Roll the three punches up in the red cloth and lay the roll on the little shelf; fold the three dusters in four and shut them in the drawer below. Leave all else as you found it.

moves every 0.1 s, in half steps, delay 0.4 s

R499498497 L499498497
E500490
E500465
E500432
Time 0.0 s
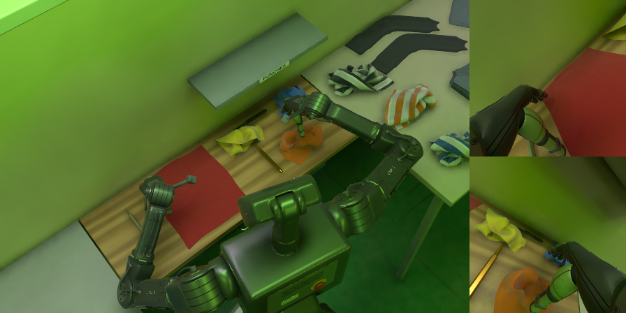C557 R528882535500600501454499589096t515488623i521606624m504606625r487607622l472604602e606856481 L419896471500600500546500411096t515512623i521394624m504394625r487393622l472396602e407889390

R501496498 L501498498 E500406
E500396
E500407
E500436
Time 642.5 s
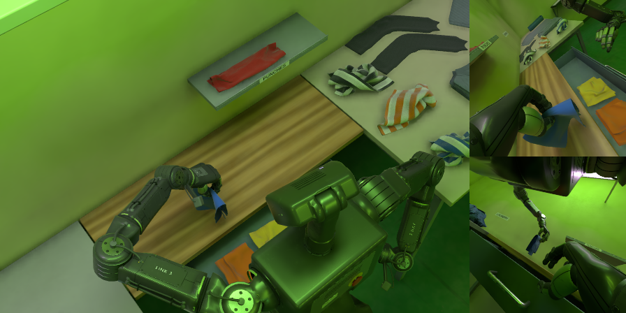C557 R551911435415546527456411514033t515523625i524571626m506571625r490540566l478539560e620858468 L461873463504600503423505436000t516460623i523444625m506445624r490457556l478458551e410806382

hold
hold
hold
hold
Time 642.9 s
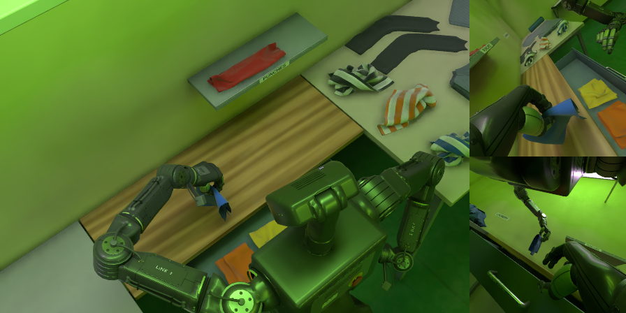C557 R551911435415546527456411514033t515523625i524571626m506571625r490540566l478539560e620858468 L462872463504600503423505436000t516460623i523444625m506445624r490457556l478458551e410806382

hold
hold
hold
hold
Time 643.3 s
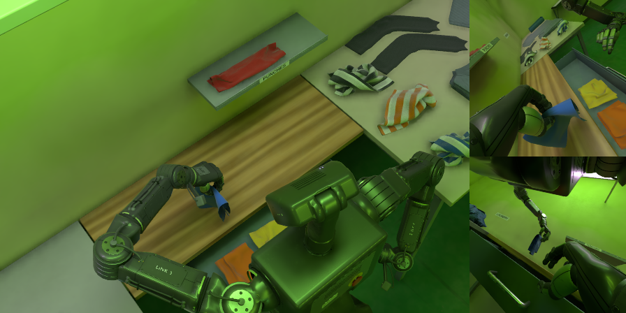C557 R551911435415546527456411514033t515523625i524571626m506571625r490540566l478539560e620858468 L462872463504600503423505436000t516460623i523444625m506445624r490457556l478458551e410806382

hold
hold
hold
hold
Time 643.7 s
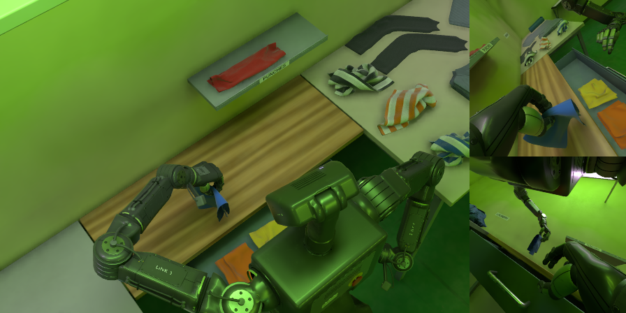C557 R551911435415546527456411514033t515523625i524571626m506571625r490540566l478539560e620858468 L462872463504600503423505436000t516460623i523444625m506445624r490457556l478458551e410806382

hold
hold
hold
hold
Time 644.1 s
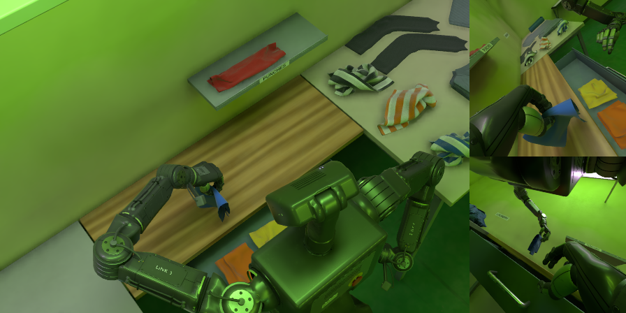C557 R551911435415546527456411514033t515523625i524571626m506571625r490540566l478539560e620858468 L462872463504600503423505436000t516460623i523444625m506445624r490457556l478458551e410806382

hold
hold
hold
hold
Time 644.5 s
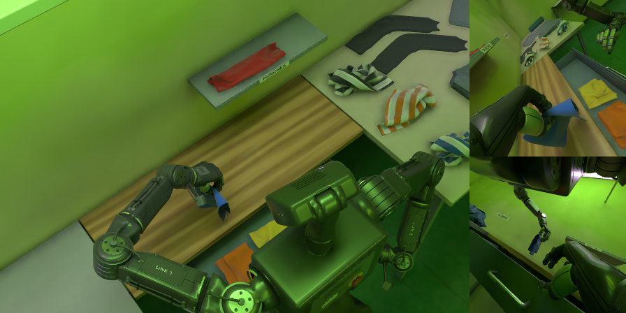C557 R551911435415546527456411514033t515523625i524571626m506571625r490540566l478539560e620858468 L462872463504600503423505436000t516460623i523444625m506445624r490457556l478458551e410806382

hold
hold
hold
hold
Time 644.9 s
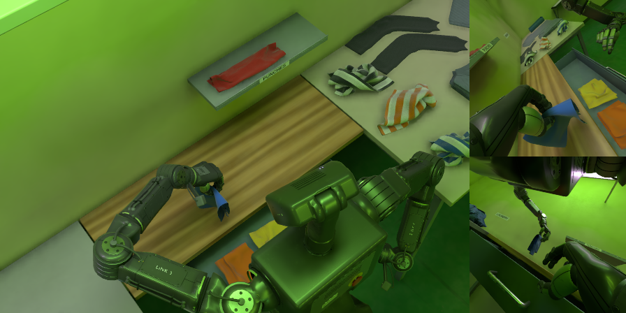C557 R551911435415546527456411514033t515523625i524571626m506571625r490540566l478539560e620858468 L462872463504600503423505436000t516460623i523444625m506445624r490457556l478458551e410806382

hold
L516498500501500498500
L536498504502500497500
L553500507502502497500e512490527
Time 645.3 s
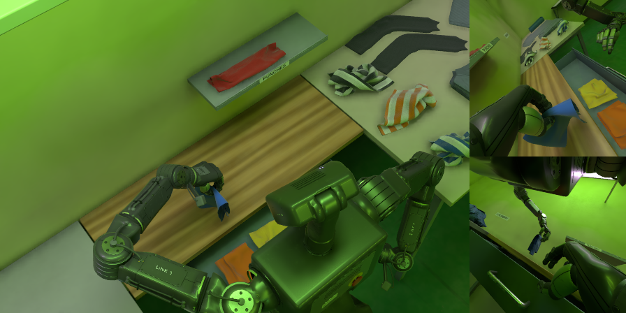C557 R551911435415546527456411514033t515523625i524571626m506571625r490540566l478539560e620858468 L462872463504600503423505436000t516460623i523444625m506445624r490457556l478458551e410806382

L563500510505502496500e517486535
L568498510505502496500
L568500510505500496500
L568500510506500494500
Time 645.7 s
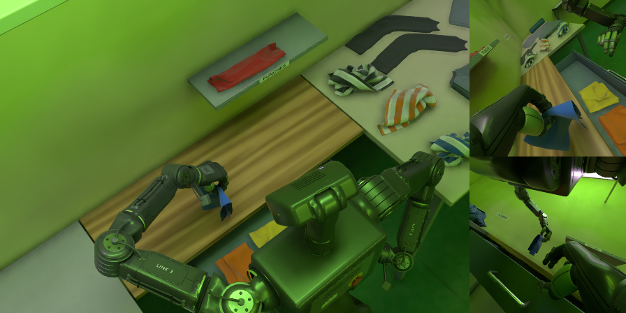C557 R551911435415546527456411514033t515523625i524571626m506571625r490540566l478539560e620858468 L469872464506600504423507437000t516460623i523444625m506445624r490457556l478458551e412805386

L567500512504502493500
L565502511503502495500e531484543
L564502513505500496500t501484494e536476543
L562502512506500494500e538478542
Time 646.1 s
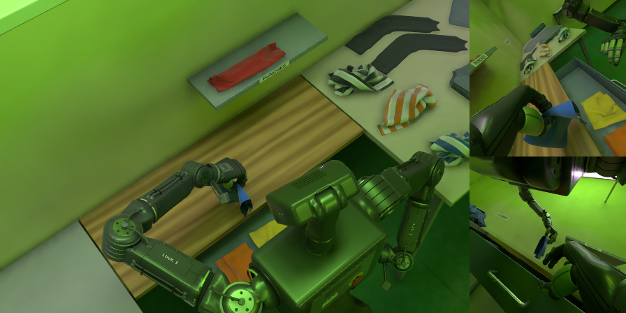C557 R551911435415546527457411514033t515523625i524571626m506571625r490540566l478539560e620858468 L484873467509599508423512438000t516460623i523444625m506445624r490457556l478458551e416803394

L562502512506502494500
L562502512505502496500
L562504512505502496500
L563502515505500496500e546492540
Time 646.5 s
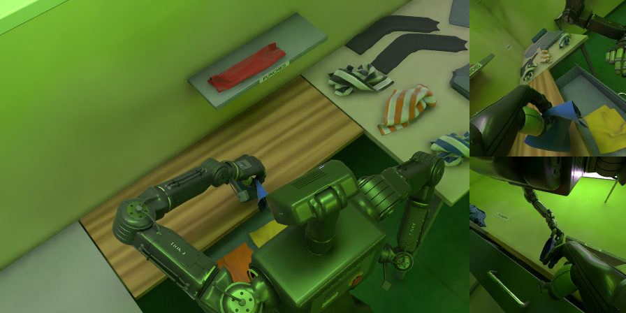C557 R551911435415546527456411514033t515523625i524571626m506571625r490540566l478539560e620858468 L498873470513599510423516439000t516460623i523444625m506445624r490457556l478458551e424799403

L561504514505500496500e541506537
L563506515504500493500e535526536
L563510515504500493500e524550532
L563514515506500494500e520568530
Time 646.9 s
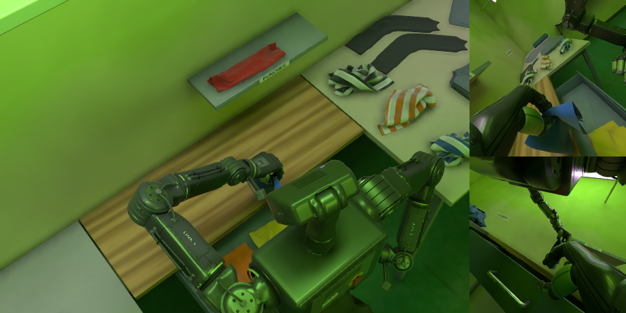C557 R551911435415546527456411514033t515523625i524571626m506571625r490540566l478539560e620858468 L512875474516598513423520440000t517460623i523444625m506445624r490457556l478458551e434796412

L565516516506500494500e521586528
L565522516506500494500e521600523
L562526516506500494500e525608516
L558528515506500494500e533608511
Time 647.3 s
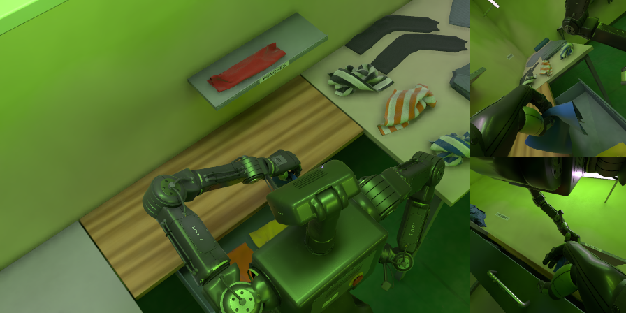C557 R551911435415546527456411514033t515523625i524571626m506571625r490540566l478539560e620858468 L526877478520597515423525441000t517460623i523444625m506445624r490457556l478458551e440805419

L555528517506500494500e536602504
L547534518506500494500e542590503
L543536517e547584499
L540538518504498497500e550578496
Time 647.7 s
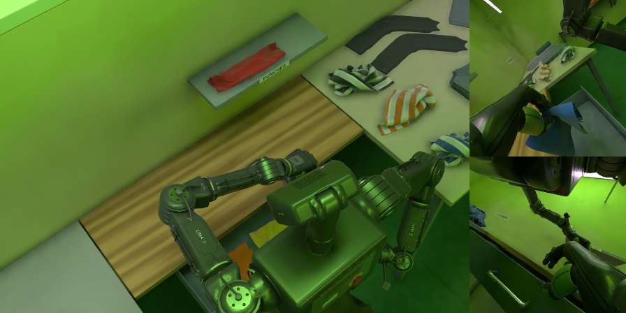C557 R551911435415546527456411514033t515523625i524571626m506571625r490540566l478539560e620858468 L540883482524595518424530442000t517460623i523444625m506445624r490457556l478458551e445826423

L537542521e554572494
L532550520e556568490
L530554517e558564487
L526552515e554554485
